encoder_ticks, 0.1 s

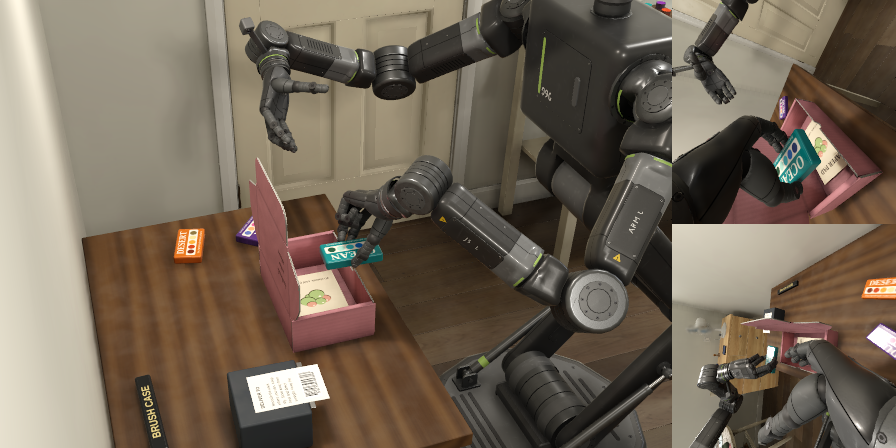R joints 49 35 -17 74 106 -93 55, 502 -180 1057, -49 87 -3, 70 37 -61, 96, tips 15 -14 123, 21 107 123, 4 107 124, -12 108 121, -28 102 103. L joints 42 27 -35 106 61 -75 -58, 498 69 924, 50 -4 -87, 8 100 0, 50, tips 16 -11 124, 24 -76 125, 7 -76 125, -10 -43 56, -22 -42 51. Torso joints 300. Base. Camera 896 1161 1772, -26 -78 -57, -95 32 0
2603,2442,1853,2893,3256,986,2676,96,15,-14,123,21,107,123,4,107,124,-12,108,121,-28,102,103,2522,2356,1650,3257,2739,1194,1389,50,16,-11,124,24,-76,125,7,-76,125,-10,-43,56,-22,-42,51,300,0,0,2048

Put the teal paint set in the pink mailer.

2603,2443,1853,2894,3257,987,2676,96,15,-13,122,21,107,123,4,107,124,-12,108,121,-28,104,102,2555,2283,1608,3194,2668,1210,1430,35,17,-31,121,23,-65,123,6,-67,123,-10,-43,56,-21,-41,51,300,0,0,2048
